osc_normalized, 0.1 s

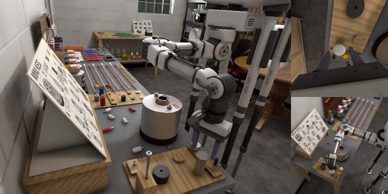R 641 286 113, 0 1 -100, 17 -98 -1, 58. Base. Camera 1104 533 518, -57 -70 -43, -80 60 7

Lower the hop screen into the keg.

[0.001, 0.000, -0.025, 0.000, 0.000, 0.000, 0.04, 0.000, 0.000, 0.000]
